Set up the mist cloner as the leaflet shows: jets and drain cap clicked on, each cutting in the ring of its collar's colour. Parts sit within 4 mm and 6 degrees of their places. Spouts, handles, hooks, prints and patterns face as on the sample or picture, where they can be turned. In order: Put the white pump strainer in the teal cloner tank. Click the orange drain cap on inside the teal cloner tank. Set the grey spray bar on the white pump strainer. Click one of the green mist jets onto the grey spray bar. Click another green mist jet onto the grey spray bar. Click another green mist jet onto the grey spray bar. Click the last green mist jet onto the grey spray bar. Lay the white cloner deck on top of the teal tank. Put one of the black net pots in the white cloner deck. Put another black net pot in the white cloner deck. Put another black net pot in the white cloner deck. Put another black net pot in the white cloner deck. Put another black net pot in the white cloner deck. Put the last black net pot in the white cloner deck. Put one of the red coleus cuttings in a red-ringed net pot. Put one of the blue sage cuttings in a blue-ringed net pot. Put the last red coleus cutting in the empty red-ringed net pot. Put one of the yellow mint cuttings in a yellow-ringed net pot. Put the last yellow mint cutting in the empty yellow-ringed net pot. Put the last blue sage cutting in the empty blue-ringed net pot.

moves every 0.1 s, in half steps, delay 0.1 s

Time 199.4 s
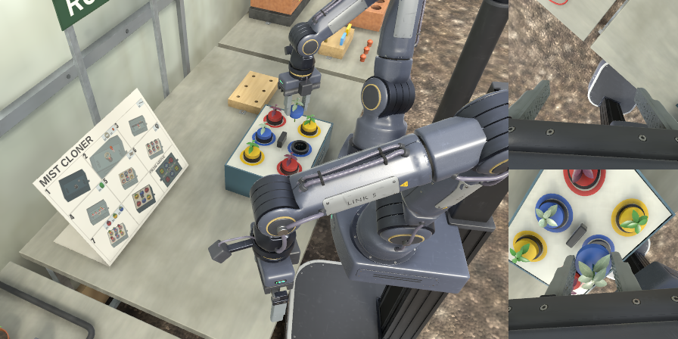C546 R535698503500600501592500540045e596594521 L509677348500600500478500598110e583592360

R513572478498492500500e422552584
R505546491
hold
R502498498500500500500
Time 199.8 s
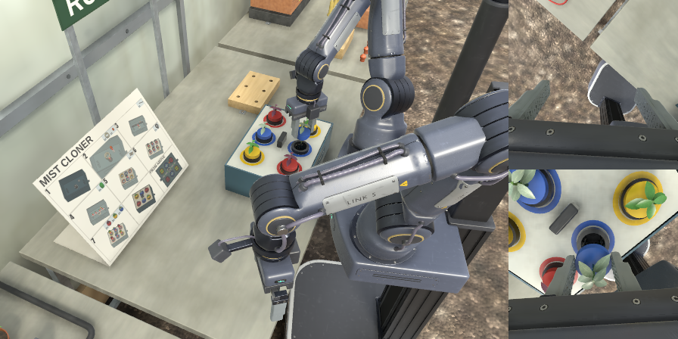C546 R541713494500600500589500546045e583602534 L509677348500600500478500598110e583593360

R502498500
R500502502
R500518504
R498536504
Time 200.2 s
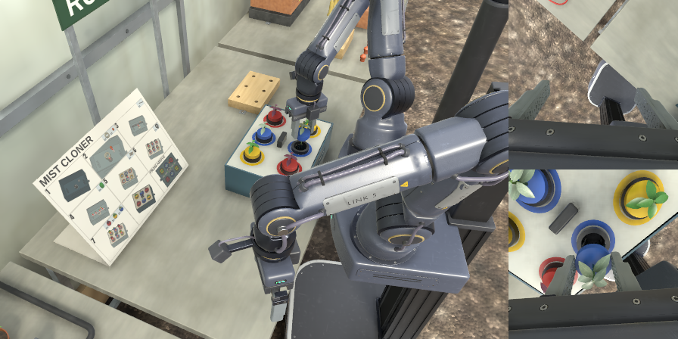C546 R541713494500600500589500546045e583602535 L509677348500600500478500598110e583592360

R500544502
R502540500
R502532500
R502524500
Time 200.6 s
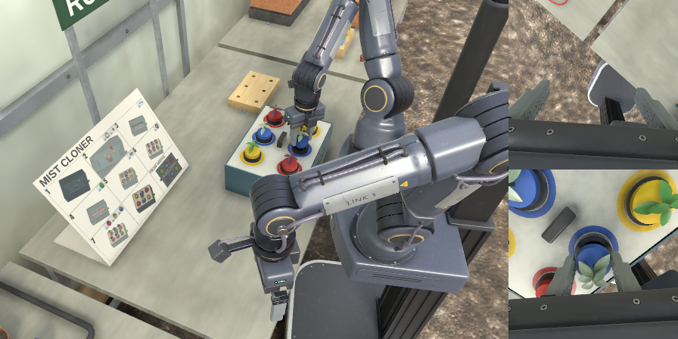C546 R541721495500600500589500546045e574608539 L509677348500600500478500598110e583593360

R502514500
hold
hold
R502500500500500500513
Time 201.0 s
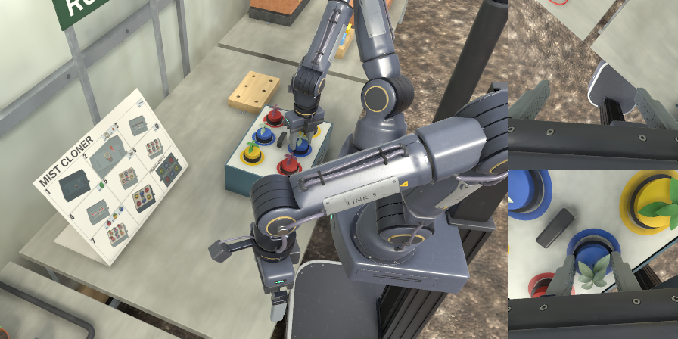C546 R541724495500600500589500546045e570610541 L509677348500600500478500598110e583592360

R502498498
L502498500
hold
hold
hold
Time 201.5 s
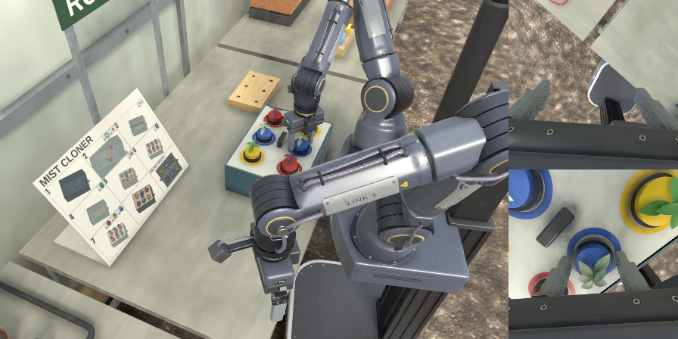C546 R541724494500600500589500546058e570610541 L509677348500600500478500598110e583593360

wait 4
R502500502
hold
hold
hold
R502466500e535478490
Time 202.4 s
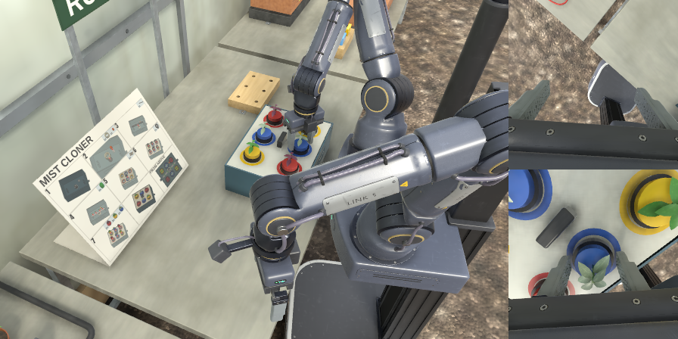C546 R541724494500600500589500546058e570610541 L509677348500600500478500598110e583592360

R500430502e575454471
R502410504e600438445
R507406507e612432412
R512416517e613430369
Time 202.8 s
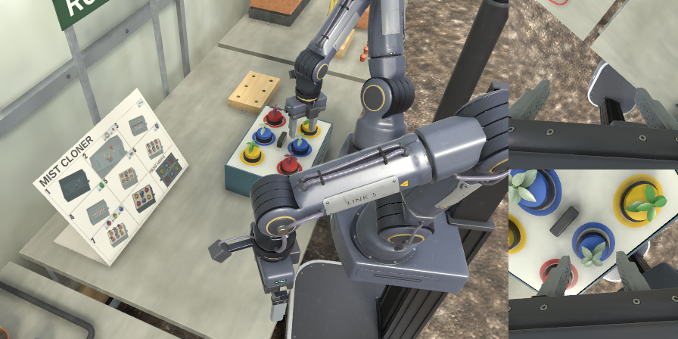C546 R541710495500600501589500546058e584601534 L509677348500600500478500598110e583592360

R517432526500500498500e596442345
R521438538e581464351
R527444555
R537450574
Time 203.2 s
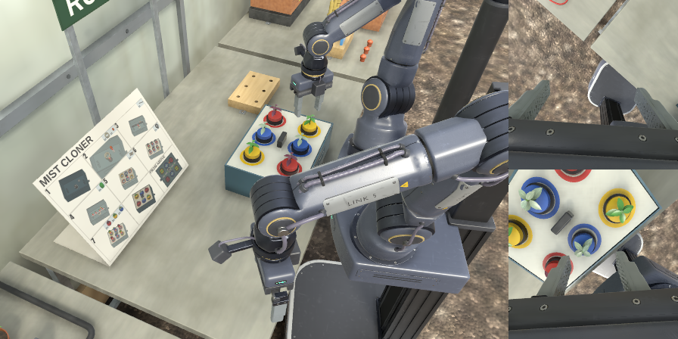C546 R544695502500600501589499546058e605589505 L509677348500600500478500598110e583592360

R543464585
R542480583
R537500574
R527514553
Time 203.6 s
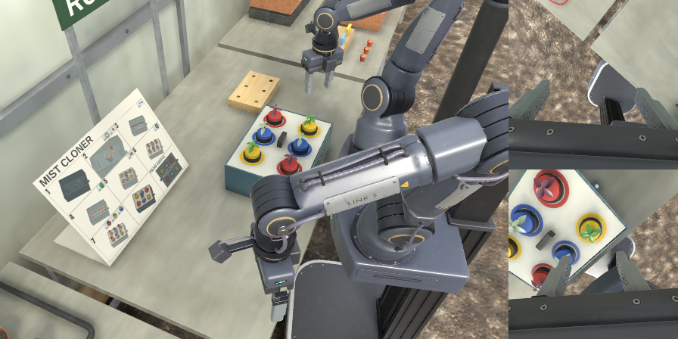C546 R553688519500600500589500546058e613589490 L510677348500600500478500598110e583592360

R513512527
R505504507502500500500
hold
R502500500
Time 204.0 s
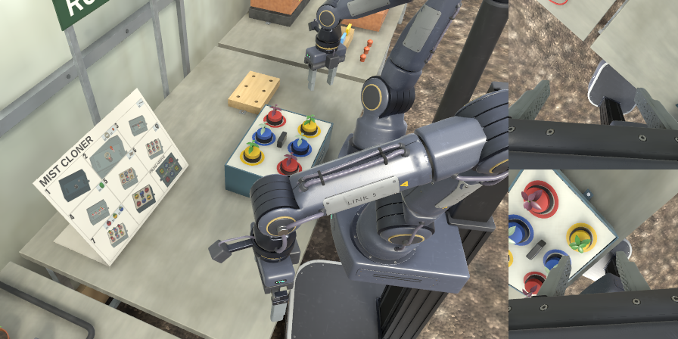C546 R555690524500600500589500546058e612589491 L509677348500600500478500598110e583592360

hold
hold
hold
hold
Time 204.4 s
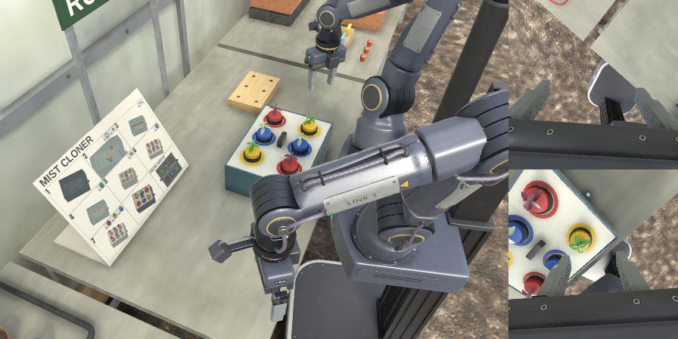C546 R555690524500600501589500546058e612589491 L509677348500600500478500598110e583592360

hold
hold
hold
hold
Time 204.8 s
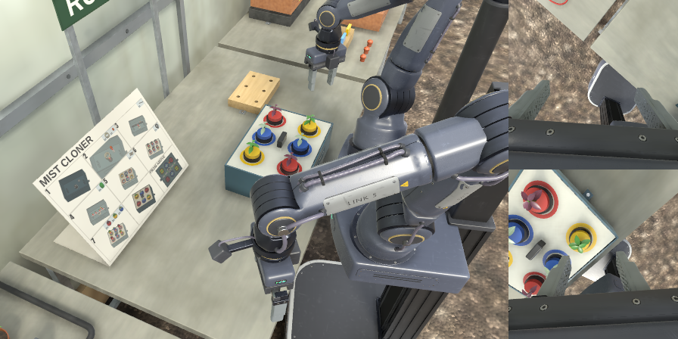C546 R555690524500600501589500546058e612589491 L509677348500600500478500598110e583592360

done
